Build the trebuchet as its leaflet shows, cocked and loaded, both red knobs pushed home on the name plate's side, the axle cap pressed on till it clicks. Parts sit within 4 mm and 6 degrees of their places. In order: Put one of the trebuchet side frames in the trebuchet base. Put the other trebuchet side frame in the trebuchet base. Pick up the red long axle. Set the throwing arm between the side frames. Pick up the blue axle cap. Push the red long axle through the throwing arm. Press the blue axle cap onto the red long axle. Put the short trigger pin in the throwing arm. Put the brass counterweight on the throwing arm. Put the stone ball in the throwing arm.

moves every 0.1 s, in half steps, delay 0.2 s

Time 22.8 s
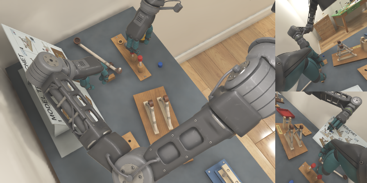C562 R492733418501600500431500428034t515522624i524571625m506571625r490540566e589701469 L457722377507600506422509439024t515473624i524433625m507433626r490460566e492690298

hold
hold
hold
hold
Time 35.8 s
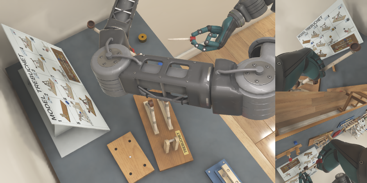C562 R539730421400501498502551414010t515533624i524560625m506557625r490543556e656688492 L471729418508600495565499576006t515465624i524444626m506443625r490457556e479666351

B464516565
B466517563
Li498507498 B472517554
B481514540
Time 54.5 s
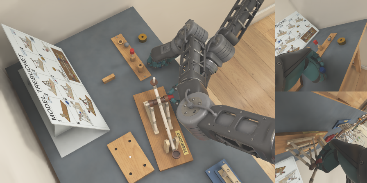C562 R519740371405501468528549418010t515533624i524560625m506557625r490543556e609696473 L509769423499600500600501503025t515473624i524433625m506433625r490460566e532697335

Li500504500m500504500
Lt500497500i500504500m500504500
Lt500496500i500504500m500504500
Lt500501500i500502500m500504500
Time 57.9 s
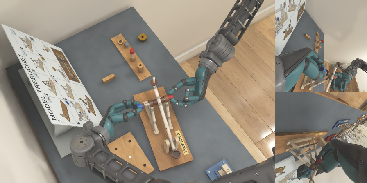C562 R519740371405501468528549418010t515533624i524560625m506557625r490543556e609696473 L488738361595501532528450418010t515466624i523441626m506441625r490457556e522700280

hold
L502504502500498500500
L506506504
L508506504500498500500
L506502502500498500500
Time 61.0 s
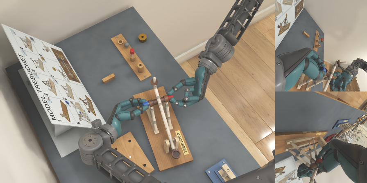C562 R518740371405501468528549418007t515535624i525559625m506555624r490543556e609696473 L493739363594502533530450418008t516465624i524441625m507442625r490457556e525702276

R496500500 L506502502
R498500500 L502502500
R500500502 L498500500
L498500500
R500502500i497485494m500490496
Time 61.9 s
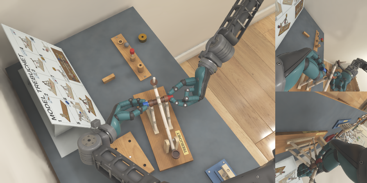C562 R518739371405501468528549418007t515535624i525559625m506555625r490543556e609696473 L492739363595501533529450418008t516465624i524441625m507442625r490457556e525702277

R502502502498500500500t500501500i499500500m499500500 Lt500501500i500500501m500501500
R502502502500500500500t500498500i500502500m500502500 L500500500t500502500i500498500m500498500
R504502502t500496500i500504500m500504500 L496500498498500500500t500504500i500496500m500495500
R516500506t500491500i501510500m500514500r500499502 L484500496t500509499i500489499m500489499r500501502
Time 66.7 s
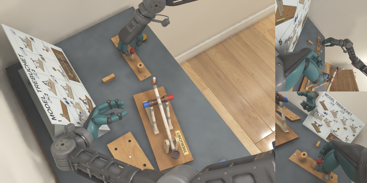C562 R484756430501600500414501448026t515527624i524568625m506568625r490540566e590697463 L476732358595501533529450418030t515476624i524431625m507430625r490460566e516694288

Rt500505500i500495500m500495500
hold
Rt500505500i500494500m500494500
Rt500504500i500494500m500495500
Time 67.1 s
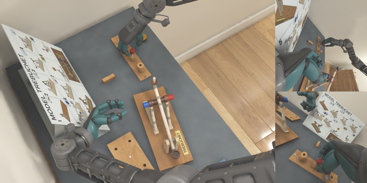C562 R484756430501600500414501448025t515527624i524567626m506567626r490540566e590697463 L476732358595501533529450418030t515476624i524431625m507430625r490460566e516694288

Rt500504500i500495500m500495500
Rt500504500i500494500m500494500
Rt500499500i499499500m500494500
Rt500502499i499497499m500499499
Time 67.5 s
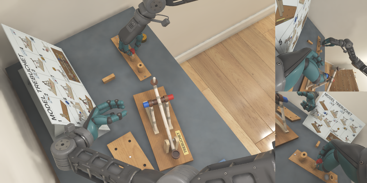C562 R484756430501600500414501448013t515532625i524560626m506560626r490540566e590697463 L476732358595501533529450418030t515476624i524431625m507430625r490460566e516694288

R500500500t501508498i499496498m500499498
Rt501512497i499495498m500499498r500500497
R500496500m500497499
R500484500r500500497
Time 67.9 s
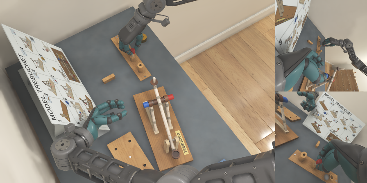C562 R484756430501600500414501448012t515531625i524559626m506558625r490540566e590697463 L476732358595501533529450418030t515476624i524431625m507430625r490460566e516694288

R500470500i499494498r500500497
R498460500m500496498
R502456502r500500497
R514450512504496504500
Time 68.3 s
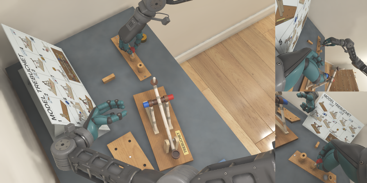C562 R484753430501600500415501448010t514533624i524559626m506558625r490540562e590696464 L476732358595501533529450418030t515476624i524431625m507430625r490460566e516694288

R532450524508490510500r500501497
R554466538514480518500
R570486544518474526500t502510497r500501498
R580498532522468530500t502511496i499493498r500501498
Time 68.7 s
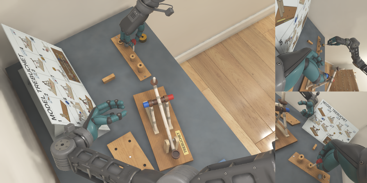C562 R487743433497600503416499445010t514533624i524559626m506558625r490540559e594693469 L476732358595501533529450418030t515476624i524431625m507430625r490460566e516694288

R584506510524464534500t502512496m500495498
R580510484526464536500r500501499
R576512462526464536500r500501499
R572510446526462536500
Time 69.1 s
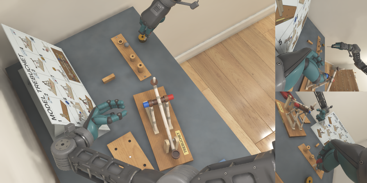C562 R502741440473595515432492427010t515534624i525559626m506558625r490542556e615690479 L476732358595501533529450418030t515476624i524431625m507430625r490460566e516694288

R568512436526462536500
R566512430526462536500t501510497m499496498
R566512426526462538500t501508498i498494498m499497499
R564512426526462538500r500500501
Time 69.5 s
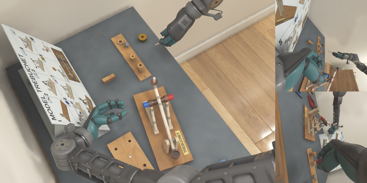C562 R516743430444580521456493410010t515534624i525559626m507558625r490543555e631687482 L476732358595501533529450418030t515476624i524431625m507430625r490460566e516694288

R564512426526462536500
R562512428526464536500
R562512428526464536500
R560514422526464536500t501510497
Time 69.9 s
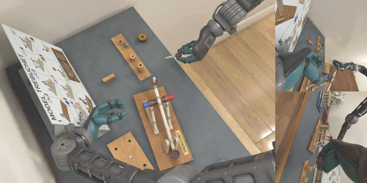C562 R529744414419557515484503401010t515533624i524559626m506558625r490543556e641688480 L476732358595501533529450418030t515476624i524431625m507430625r490460566e516694288

R556514418526464536500i499493498
R546512410522468532500t502511497m500496498
R534510404520472528500t502512497i498492498r500500499
R524508400518476524500
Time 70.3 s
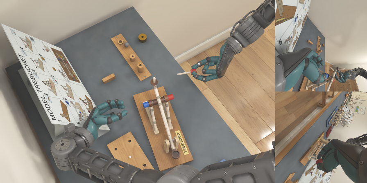C562 R542746397405531500507521403010t515533624i524559626m506558625r490543556e648692475 L476732358595501533529450418030t515476624i524431625m507430625r490460566e516694288

R518508398516478520500
R514506398514480518500
R508506398512482518500
R504506404510484516500
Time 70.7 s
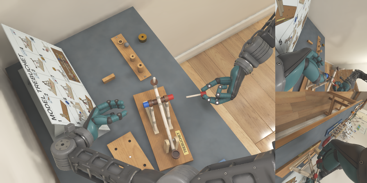C562 R548747375402514485520536409010t515534624i524559626m506557625r490543555e647702467 L476732358595501532529450418030t515476624i524431625m507430625r490460566e516694288

R498504412510486512500
R482504426508488510500
R466504440506490508500
R462502462
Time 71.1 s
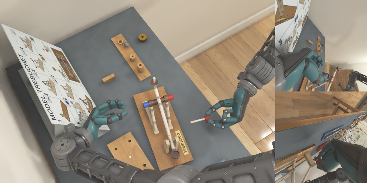C562 R549748354404504474525547415010t515534624i524559626m506557625r490543555e640713457 L476732358595501532529450418030t515476624i524431625m507430625r490460566e516694288

R470500482
R484500496
hold
hold
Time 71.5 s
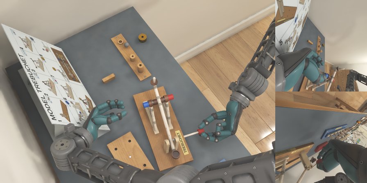C562 R542748344405501470527550417010t515534624i524559626m506557625r490543555e629717452 L476732358595501533529450418030t515476624i524431625m507430625r490460566e516694288

hold
R496500496502500496500
R490500494502500494500
R488500492502502494500
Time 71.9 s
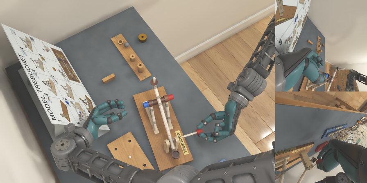C562 R541748344405502470527550418010t515534624i524559626m506557625r490543555e628717452 L476732358595501533529450418030t515476624i524431625m507430625r490460566e516694288

R490502496502502494500
hold
R498500500
hold
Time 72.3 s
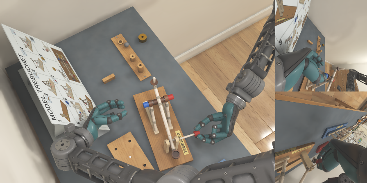C562 R539748343405506471528550418010t515534624i524559626m506557625r490543555e624718452 L476732358595501533529450418030t515476624i524431625m507430625r490460566e516694288

Rt501511497i499491497
hold
hold
R500500500500498500500
R500500502500494500500
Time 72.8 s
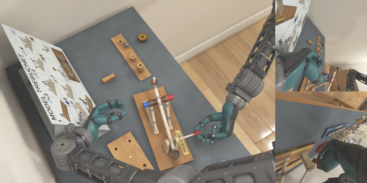C562 R539748343405506471529550418010t514534624i525559626m506557625r490543555e623717452 L476732358595501533529450418030t515476624i524431625m507430625r490460566e516694288

R498500502500492500500
R498500504500494500500
R500502502500494500500
R500500500
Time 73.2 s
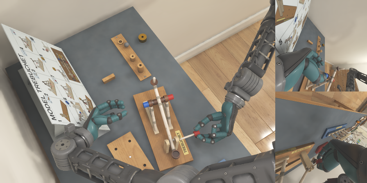C562 R539748343406506467531550419009t514534624i525559626m506557625r490543555e620716454 L476732358595501533529450418030t515476624i524431625m507430625r490460566e516694288

hold
hold
hold
hold
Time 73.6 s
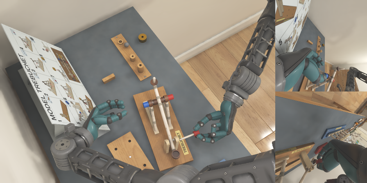C562 R539749343407506465533550420009t514534624i525559626m506557625r490543555e618715456 L476732358595501533529450418030t515476624i524431625m507430625r490460566e516694288

R500500500500502502500m500497499
R502500500500504502500
R502502498498506502500
R500500498498508502500
hold
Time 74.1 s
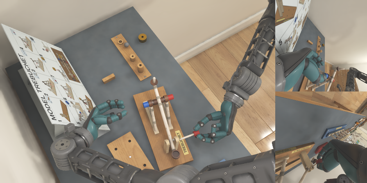C562 R539749343406506466532550420009t514534624i525559626m506558625r490543555e620716455 L476732358595501533529450418030t515476624i524431625m507430625r490460566e516694288

R500500500500504502500
hold
hold
hold
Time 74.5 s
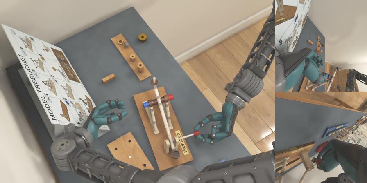C562 R539748343405504470528550418009t514534624i525559626m506558625r490543555e624718452 L476732358595501533529450418030t515476624i524431625m507430625r490460566e516694288

hold
R500500500500496500500t503511497i497491497
R500500500500492500500
R498500502500492500500
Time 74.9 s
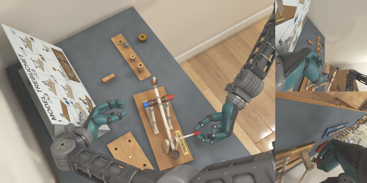C562 R539749343405504470528550418009t514534624i525559626m506558625r490543555e625718451 L476732358595501533529450418030t515476624i524431625m507430625r490460566e516694288

R498500504500494500500
R500500502500496500500
hold
hold
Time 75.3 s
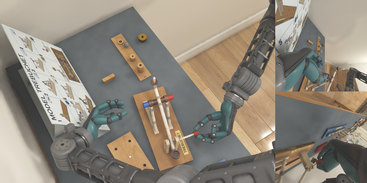C562 R539748343406504465532550419010t515534624i524559626m506558625r490543555e620716454 L476732358595501533529450418030t515476624i524431625m507430625r490460566e516694288

R500500500500496500500
R500500500500492500500
hold
R500502500500496500500
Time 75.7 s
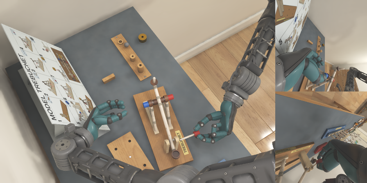C562 R539748343407504463534550420010t515534624i524559626m506557625r490543555e619715456 L476732358595501533529450418030t515476624i524431625m507430625r490460566e516694288

R502502500500496500500
hold
hold
hold
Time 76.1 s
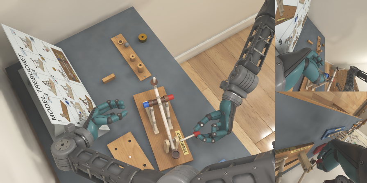C562 R539749343408504460536550421010t515534624i524559626m506557625r490543555e616713457 L476732358595501533529450418030t515476624i524431625m507430625r490460566e516694288

hold
R500500498500504500500
R500500498500506500500
R502500496500508500500
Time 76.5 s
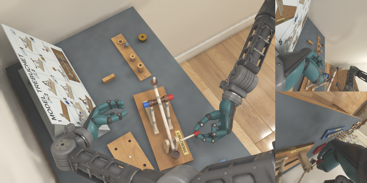C562 R539749343408504460536550421010t515534624i524559626m506557625r490543555e616713458 L476732358595501533529450418030t515476624i524431625m507430625r490460566e516694288

R500498498500508500500
R500498500500508498500
R500500500500508498500
R500500500500508500500
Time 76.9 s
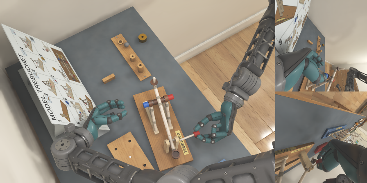C562 R539749343406504465532550419010t515534624i524559626m506557625r490543555e620715455 L476732358595501533529450418030t515476624i524431625m507430625r490460566e516694288

R502500498500506500500
hold
R500500500
Rt501511496m500498499
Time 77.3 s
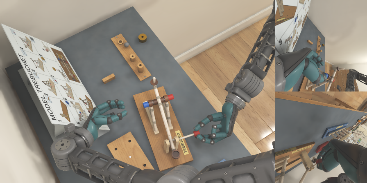C562 R539749343405505470528550418010t515534624i524559626m506557625r490543555e624717452 L476732358595501533529450418030t515476624i524431625m507430625r490460566e516694288

hold
hold
R500500500500496500500
R500500502500492500500
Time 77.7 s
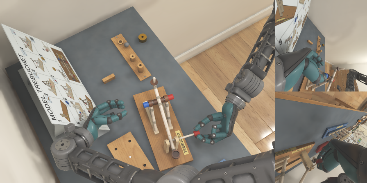C562 R539749343405504470528550418010t514534624i524559626m506558625r490543555e624718452 L476732358595501533529450418030t515476624i524431625m507430625r490460566e516694288

R498500502500492500500
R498500502500494500500
hold
hold
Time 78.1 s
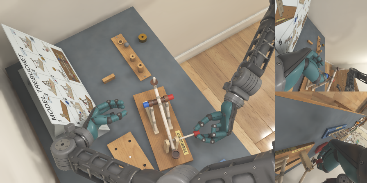C562 R539749343406504466532550419010t514534624i524559626m506558625r490543555e621716454 L476732358595501533529450418030t515476624i524431625m507430625r490460566e516694288

hold
R500500500500502500500
R500500500502504500500
R502500500502504498500
R500500500e512506492
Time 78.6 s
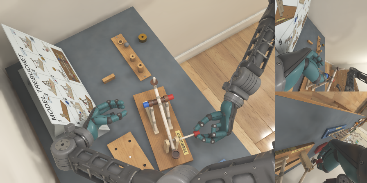C562 R539749343406504465532550419010t514534624i524559626m506558625r490543555e620715455 L476732358595501533529450418030t515476624i524431625m507430625r490460566e516694288

Re510504494
hold
hold
hold
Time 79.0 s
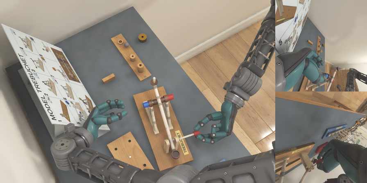C562 R539749343406506467531550419010t514534624i524559626m506558625r490543555e622716453 L476732358595501533529450418030t515476624i524431625m507430625r490460566e516694288

R496498498500502500500
R490498496
R486500494
R482500494
R480500494
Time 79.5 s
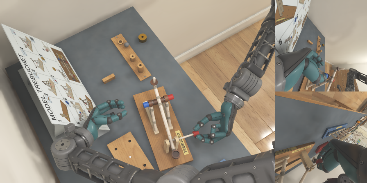C562 R538749343405506468531550419010t514534624i524559626m506558625r490543555e622717453 L476732358595501533529450418030t515476624i524431625m507430625r490460566e516694288

R478500494
R480500494
R484500494t503510497
R490500496
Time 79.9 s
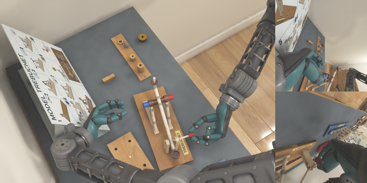C562 R534749342405505468530550419010t514534624i524559626m506558625r490543555e618717451 L476732358595501532529450418030t515476624i524431625m507430625r490460566e516694288

hold
hold
hold
R496500498500500498500
